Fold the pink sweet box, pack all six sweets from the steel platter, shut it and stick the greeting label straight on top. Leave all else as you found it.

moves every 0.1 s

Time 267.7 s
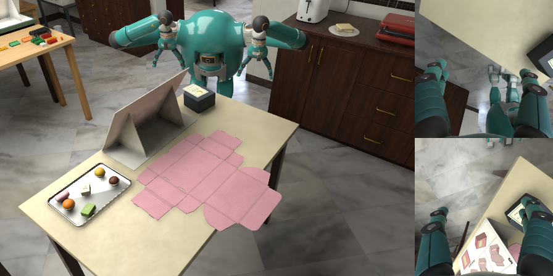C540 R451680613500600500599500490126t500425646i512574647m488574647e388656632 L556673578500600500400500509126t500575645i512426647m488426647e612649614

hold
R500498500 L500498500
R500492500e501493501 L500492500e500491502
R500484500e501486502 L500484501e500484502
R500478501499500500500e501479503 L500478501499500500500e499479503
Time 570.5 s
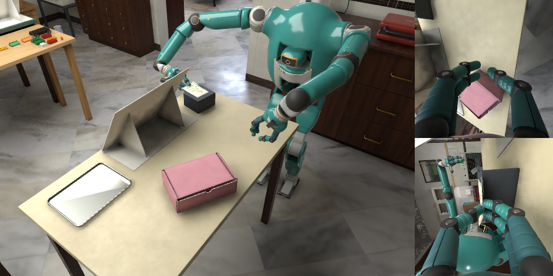C540 R475701601568514429490599511000t500492645i512505646m488504647e487644663 L548679473462586533565550443011t500515646i512486647m488487647e623626507

hold
Re503507509
hold
R499501501e503509508
R499500501499500500500e504511509
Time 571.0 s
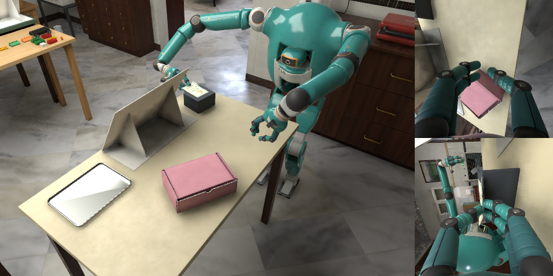C540 R475701601569514429490599511000t500492645i512505646m488504647e488648667 L548678473462586533565550443011t500515646i512486647m488487647e623626506

Re505510509
Re504508507 L500499501
R498499502 L504497507500498500500
R498498502 L509494512500496500500
R498496503 L513491515500496500500
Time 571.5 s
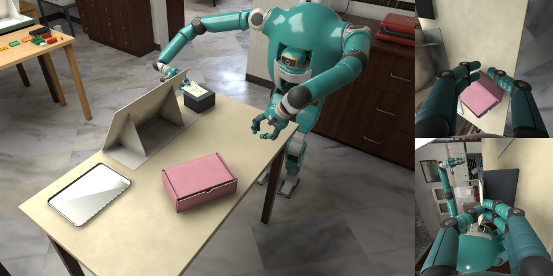C540 R474701601569514429490599510000t500491645i512505646m488504647e490652670 L549678475462586532566550444011t500515646i512486647m488487647e631622503

R498493503 L515490519500495500500
R496488504501501500500 L515489520500494500500
R496475502502503501500 L510493514
R499464498504505502500
R511471485507509503500
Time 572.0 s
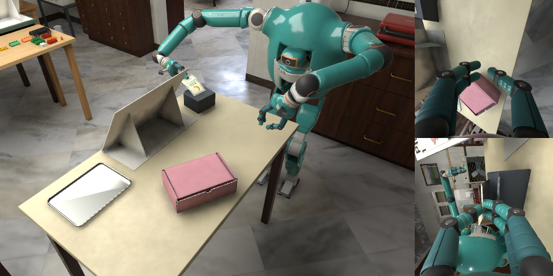C540 R473690602565517426489598514000t500491645i512505646m488504647e490641676 L555673483459587529570550449011t500515646i512486647m488487647e645615500

R523485471509512504500
R529493466510513504500
R530495465510514504500
R531496464509515504500
R531497463508515504500
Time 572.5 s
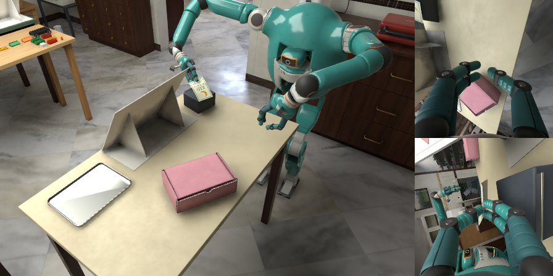C540 R487686584544535417489593534000t500491645i512505646m488504647e494621682 L555673483459587529570550449011t500515646i512486647m488487647e645615500

R530496463507516504500
R530496464505517503500
R527496468503515503500
R523497472503513503500
R523498473503513502500
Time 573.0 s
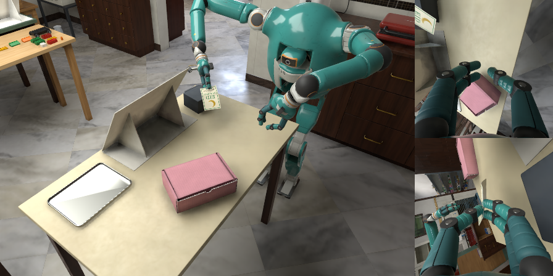C540 R502684565517545412494589545000t500492645i512505646m488504647e493621681 L555673483459587529570550449011t500515646i512486647m488487647e645615500

R525498470501515502500e492559494
R526497467500517502500e493579484
R526497465498518503500
R528497464497518503500
R529497463497518502500
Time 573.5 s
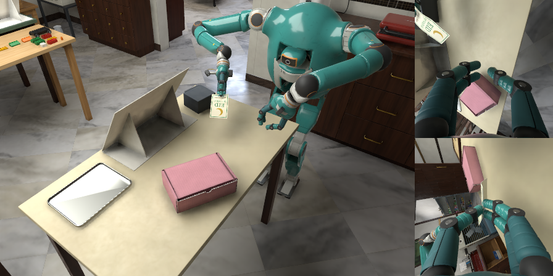C540 R515684549492545411503589545000t500492645i512505646m488504647e491661666 L555673483459587529570550449011t500515646i512486647m488487647e645615500

R530497463496518502500
R531498463494517502500
R531498464493516503500
R531499464492516503500
R531499464491516503500
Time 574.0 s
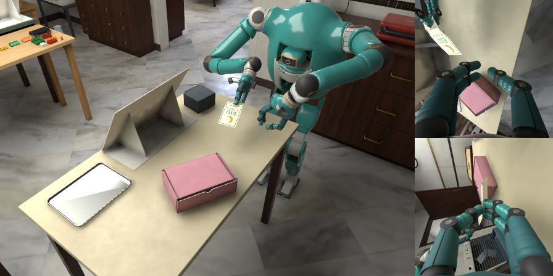C540 R531682528462534414511594532000t500492645i512505646m488504647e509689628 L555673483459587529570550449011t500515646i512486647m488487647e645615500

R531499464491515503500
R528498468491513503500
R517499482
R505500495498502500500
hold
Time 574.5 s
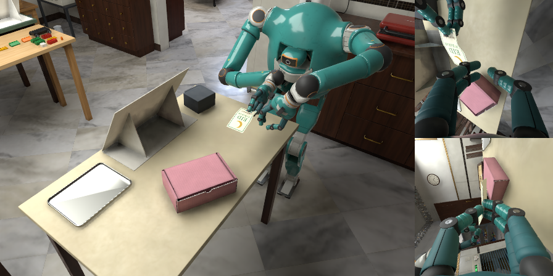C540 R543681513443520420512598517000t500492645i512505646m488504647e526694609 L555673483459587529570550449011t500515646i512486647m488487647e645615500

hold
hold
Rt500507498m500492496
R500500500
L501500500
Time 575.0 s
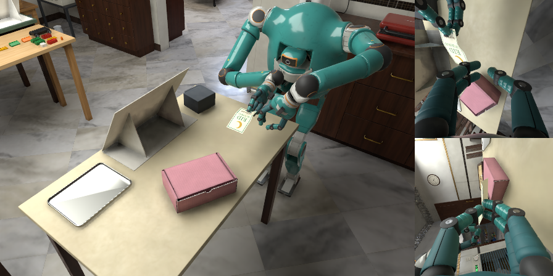C540 R543681514443520420512598516000t500492645i512505646m488504647e526694610 L555673483459587529570550449011t500515646i512486647m488487647e645615500

hold
hold
hold
B499502500
B495507500
B490514499
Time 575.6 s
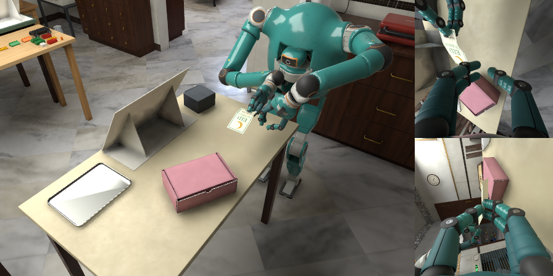C540 R543682513444521420512598517000t500492646i512505646m488504647e528694610 L556673483460587529570550449011t500515646i512486647m488487647e647615500

B486520499
B482525499
B479530499
B477533499
B477534499
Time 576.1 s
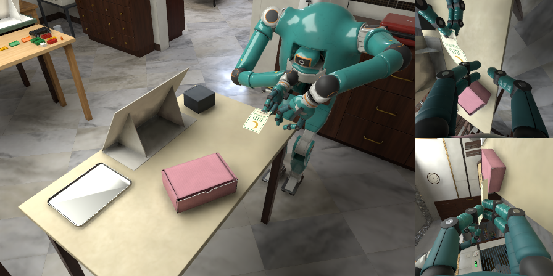C540 R561681514443521420512598516000t500492646i512505646m488504647e545694610 L574673483460587529570550449011t500515646i512486647m488487647e664615499

B477533499
B478531499
B480528499
B483524499
B487519500
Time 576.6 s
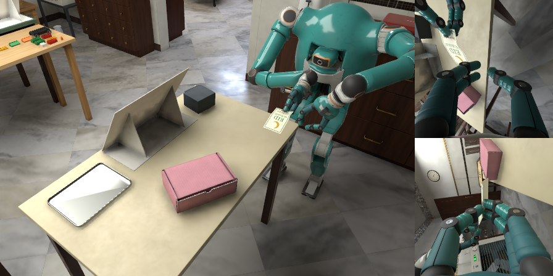C540 R581681514443520421512598516000t500492646i512505646m488504647e565694610 L594673483459586530570550449011t500515646i512486647m488487647e683615499

B491513500
B496506500
B499502499
B500502496
B500504493
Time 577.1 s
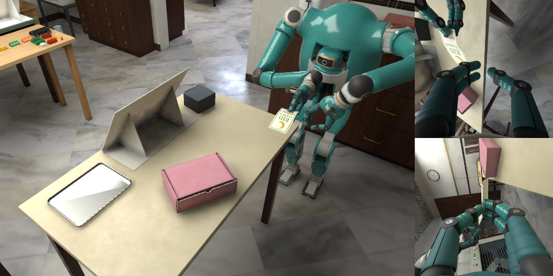C540 R585681514442521421512598516000t500492646i512505646m488504647e570694610 L597673483460587530569550448011t500515646i512486647m488487647e687615499

B500507490
B500510487
B500512484
B500514481
L500500500 B500516478
